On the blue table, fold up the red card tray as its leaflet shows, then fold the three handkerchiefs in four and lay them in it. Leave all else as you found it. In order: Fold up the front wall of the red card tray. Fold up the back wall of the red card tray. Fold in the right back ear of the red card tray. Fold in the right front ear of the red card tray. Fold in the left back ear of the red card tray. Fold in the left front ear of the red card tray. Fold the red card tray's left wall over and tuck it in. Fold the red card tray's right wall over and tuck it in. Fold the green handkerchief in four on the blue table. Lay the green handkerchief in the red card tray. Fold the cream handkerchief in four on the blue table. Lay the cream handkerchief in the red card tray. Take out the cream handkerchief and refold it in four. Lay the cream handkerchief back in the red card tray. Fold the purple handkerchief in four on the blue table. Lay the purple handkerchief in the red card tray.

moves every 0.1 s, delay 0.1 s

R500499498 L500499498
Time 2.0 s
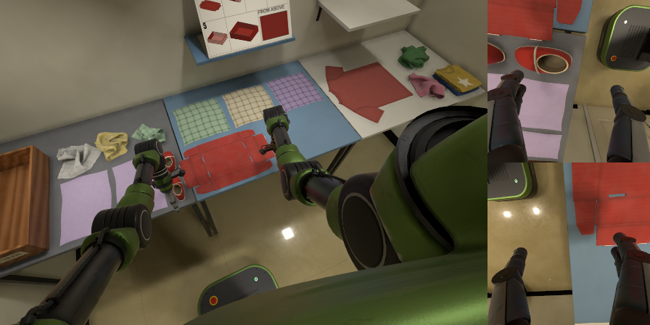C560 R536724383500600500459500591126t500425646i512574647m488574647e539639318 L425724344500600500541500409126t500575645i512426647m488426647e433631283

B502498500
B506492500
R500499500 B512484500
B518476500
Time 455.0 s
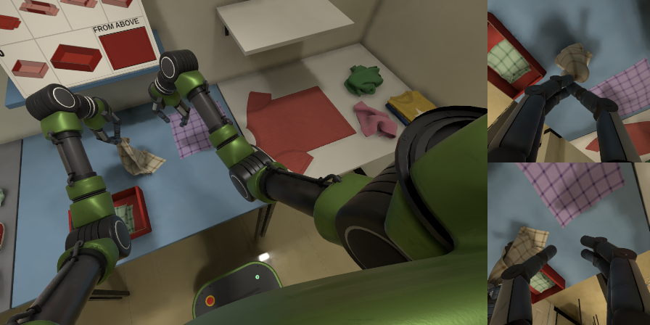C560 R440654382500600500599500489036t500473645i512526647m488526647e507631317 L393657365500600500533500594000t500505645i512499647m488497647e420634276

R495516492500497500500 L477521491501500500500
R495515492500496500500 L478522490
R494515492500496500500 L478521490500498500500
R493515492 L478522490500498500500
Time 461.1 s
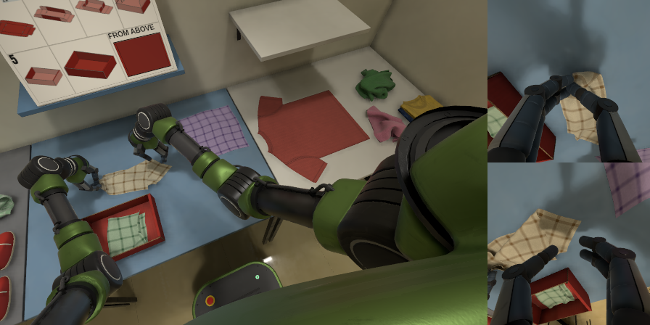C560 R416685362500600499600500499032t500475645i512524646m488524647e500633306 L362697342500600500507500600000t500505645i512499647m488497647e416643258

R474511477501513501500 L503501499500497500500
R474512477500513501500 L503501500500497500500
R476514479500511501500 L503501500500497500500
R478517481500510500500 L503501500500497500500
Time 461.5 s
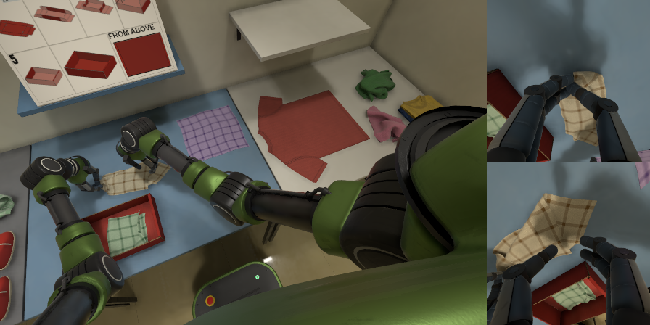C560 R406690354500600500598500481033t500474646i512525646m488524647e494632302 L363698342500600500503500600000t500505645i512499647m488497647e417643257

R481520485501508500500 L503501500
R485520488501507500500 L503501500501498500500
R490517492 L503500499501498500500
R494512494500503501500
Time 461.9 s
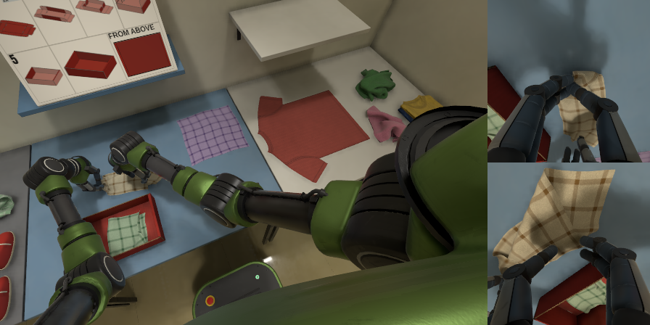C560 R399697349501600500596499472033t500474646i512525646m488524647e489628300 L363699342500600500501500600000t500505645i512499647m488497647e418644257

R497507496 L502499499500499501500
hold
hold
hold
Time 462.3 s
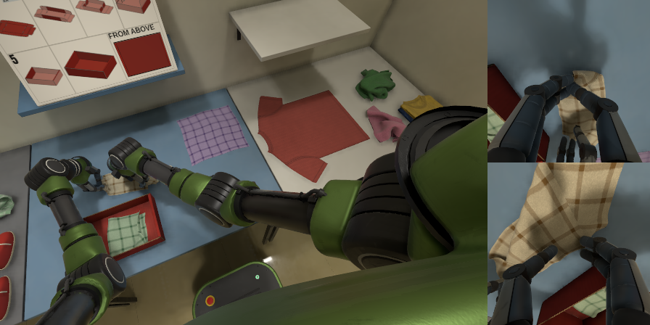C560 R397700348500600500595500470033t500474646i512525646m488524647e488628300 L364699342500600500499500600000t500505645i512499647m488497647e418644256

R500502500500498500500
R498505500500496500500
R497507501500494500500
R497508501500493500500
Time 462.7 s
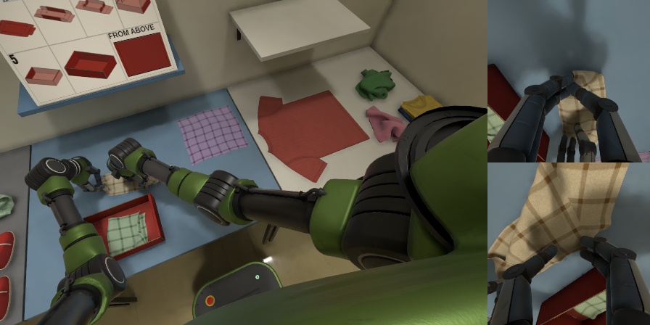C560 R396701348500600500596500473033t500474646i512525646m488524647e487626301 L364699342500600500499500600000t500505645i512499647m488497647e418644256

R496508501500493500500
R497508501500494500500
hold
R501502500500498501500
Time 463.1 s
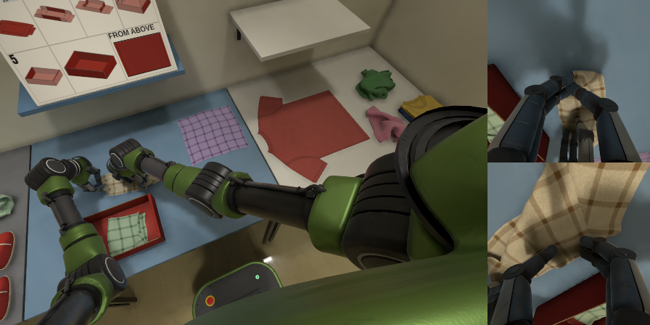C560 R395704349501600500598499481033t500474646i512525646m488524647e483620304 L364699342500600500499500600000t500505645i512499647m488497647e418644256

hold
hold
hold
hold
hold
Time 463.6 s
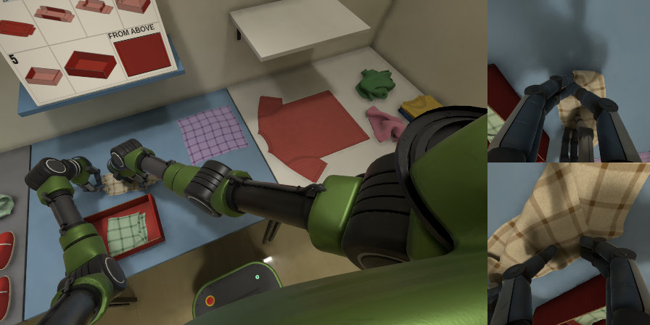C560 R395705349500600500598500482033t500474646i512525646m488524647e483621304 L364699342500600500499500600000t500505645i512499647m488497647e418644256

Rt500506500i500496501m500494500
hold
Rt500506500i500495500m500494500
Rt500506500i500494500m500494500
Rt500506500i500494500m500494500
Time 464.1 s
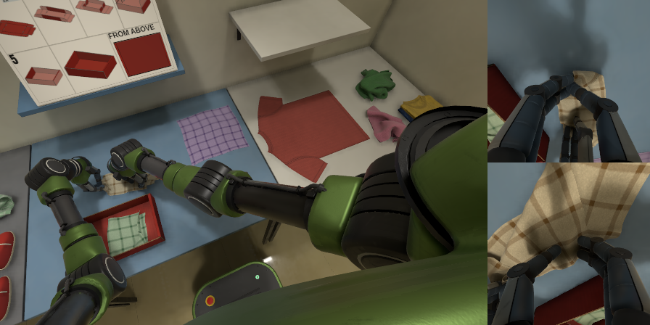C560 R395705349500600500598500482022t500480646i512521647m488519647e483621304 L364699342500600500499500600000t500505645i512499647m488497647e418644256

Rt500506500i500494500m500494500
Rt500506500i500494500m500493500
Rt500506499i500494499m500493499
Rt500506499i500494499m500493499
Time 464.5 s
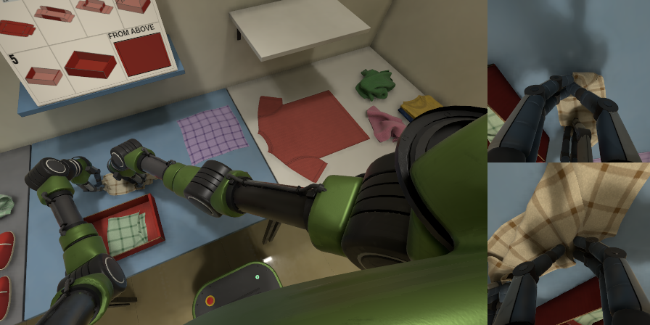C560 R395705349500600500598500482009t500487646i512515647m488511647e483621304 L364699342500600500499500600000t500505645i512499647m488497647e418644256

Rt500506500i500494500m500494500
Rt500505500i500495500m500495500
Rt500505500i500495500m500494500
Rt500506499i500493499m500493499
Rt500502499i500493499
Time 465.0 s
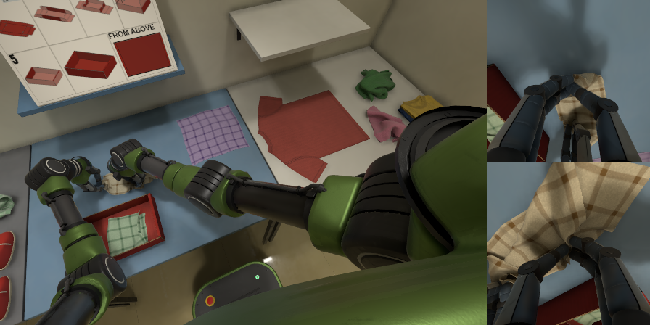C560 R395704349500600500598500482000t500492647i512509648m488506648e483621304 L364699342500600500499500600000t500505645i512499647m488497647e418644256

R502499499i500493499m500496498 L501499500
Rt500504498i500497499m500495498
Rt500515493i500490495m500488494
Rt500525487i500483491m500480490
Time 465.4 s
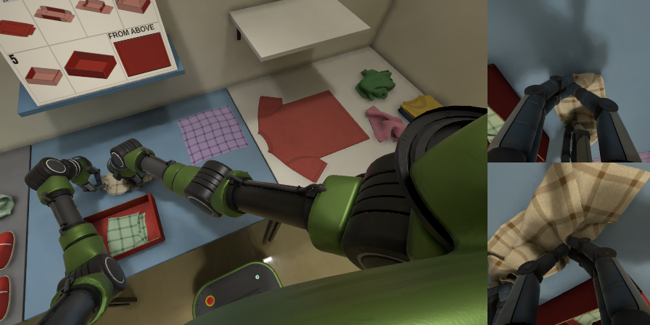C560 R395704349500600500598500482000t500492647i512506647m488505648e483621304 L364699342500600500499500600000t500505645i512499647m488497647e418644256

Rt500531481i500477487m500474485
hold
Ri500479488
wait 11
R502497499
R502494498
R502490498
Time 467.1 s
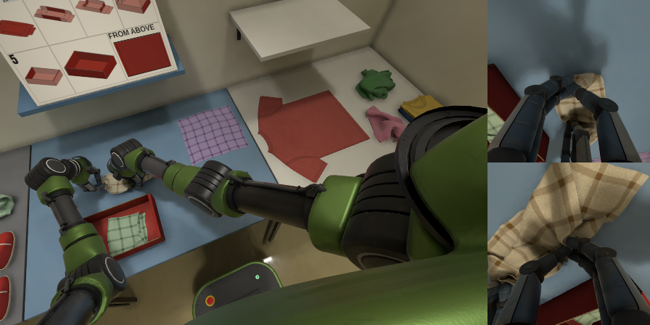C560 R395704349500600500598500482000t500495645i512504646m488504647e484621304 L364699342500600500499500600000t500505645i512499647m488497647e418644256

R502487498
R502486498
R503486497
R502487498
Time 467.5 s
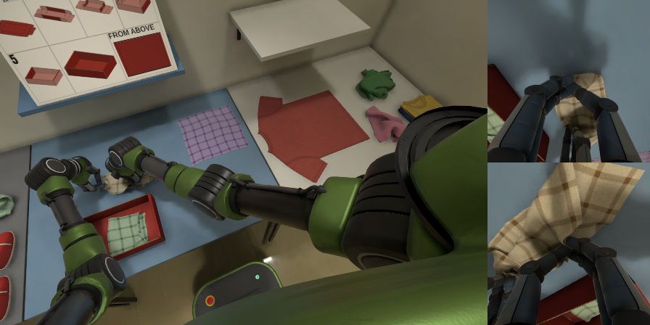C560 R395700348500600500598500482000t500495645i512504646m488504647e486624302 L364699342500600500499500600000t500505645i512499647m488497647e418644256

R502490498
hold
hold
hold
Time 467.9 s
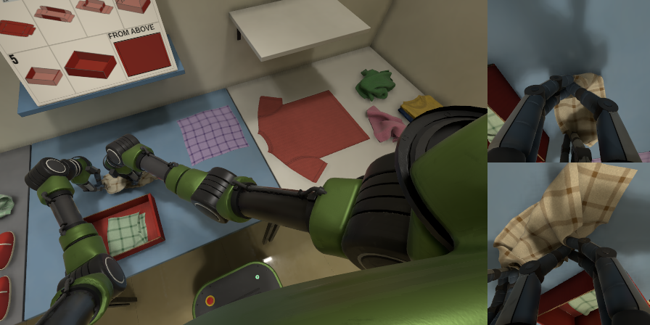C560 R395697348500600500598500482000t500495645i512504646m488504647e486625302 L364699342500600500499500600000t500505645i512499647m488497647e418644256

R503495501 L502495500
R504491502 L504491500
R506484504 L506484501500499500500
R508478506 L508478502
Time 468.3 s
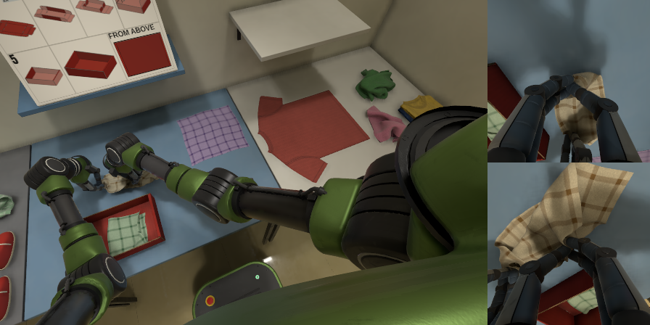C560 R396695348500600500598500482000t500495645i512504646m488504647e488626302 L364696342500600500499500600000t500505645i512499647m488497647e418644256

R510473508500501500500 L509472503
R511470509 L511469504
R512468509500501499500 L511467504499499500500
R512467509 L512466504
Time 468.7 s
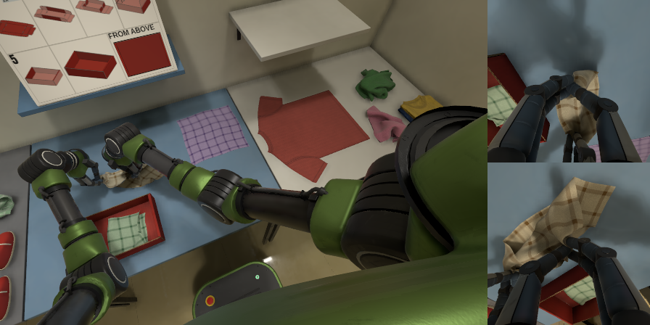C560 R398687351500600500598500481000t500495645i512504646m488504647e490628302 L367688344500600500499500600000t500505645i512499647m488497647e419644257

R513468509 L513466504
R515469510500501500500 L515467505
R518470510 L517469506
R520471510500502500500 L519470506
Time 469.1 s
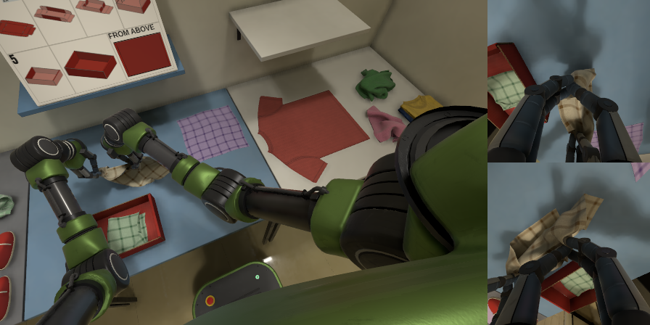C560 R404675355500600500598500480000t500495645i512504646m488504647e493629303 L372675346500600500498500600000t500505645i512499647m488497647e420643259

R521472510500502499500 L521472506
R522473511500502499500 L523472507
R522473511500502499500 L523473507
R522473510500502500500 L523473507
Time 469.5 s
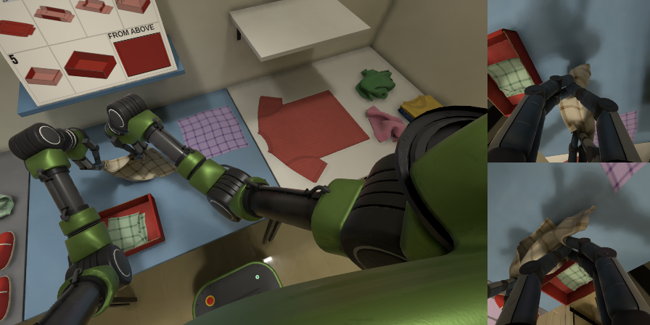C560 R410666358500600500598500478000t500495645i512504646m488504647e494630304 L378667348500600500498500600000t500505645i512499647m488497647e421643261

R522473510500502500500 L523473507
R523473510 L523472507500501499500
R523473510500502500500 L523472507
R523473510 L523473507
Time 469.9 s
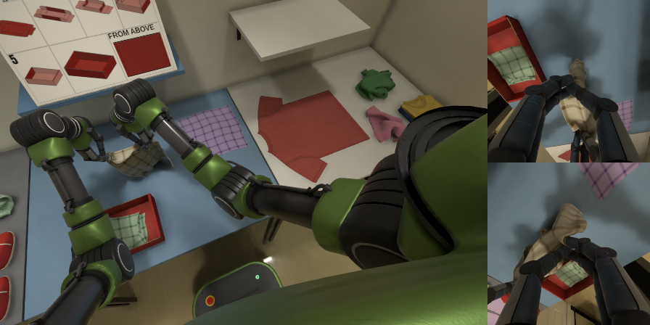C560 R417657362500600500597500476000t500495645i512504646m488504647e497631306 L386657351500600500498500600000t500505645i512499647m488497647e422641264

R523475510500502499500 L524475507
R525477511500502499500 L525477507500501500500
R527481511500502499500 L526480508500502500500
R529484511500502500500 L528483509500503500500
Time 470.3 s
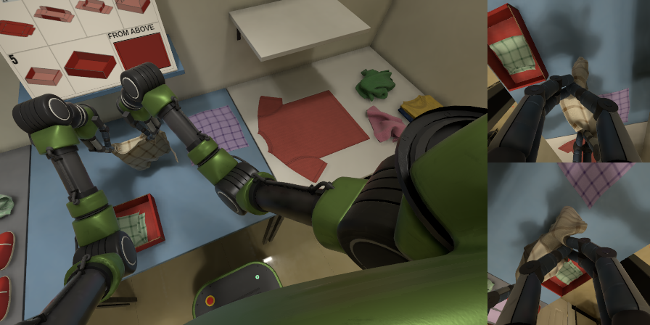C560 R425649366500600501596500473000t500495645i512504646m488504647e499631309 L394649353501600500499500600000t500505645i512499647m488497647e424640269

R530487512500503500500 L530486511500503500500
R532488512500503500500 L532488511500504500500
R532489512500503500500 L533490511500504500500
R533490512500503500500 L532490511500504500500
